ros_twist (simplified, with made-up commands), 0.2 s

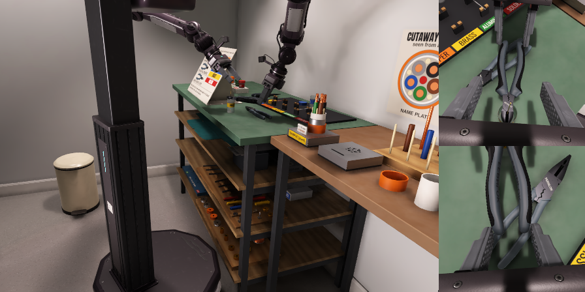R 488 -75 923, -17 39 -91, 92 40 0, 44. L 433 50 1001, 29 -67 -68, -92 -40 0, 70. Base. Camera -451 -950 1187, 59 73 -35, 78 -62 2

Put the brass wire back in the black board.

right_twist: {linear: {x: 0.000, y: 0.002, z: 0.000}, angular: {x: 0.00, y: 0.00, z: 0.00}}
right_gripper: {position: 0.038}
left_twist: {linear: {x: -0.026, y: 0.045, z: -0.023}, angular: {x: -0.60, y: -0.26, z: 0.08}}
left_gripper: {position: 0.070}
cmd_vel: {linear: {x: 0.000, y: 0.000}, angular: {z: 0.00}}
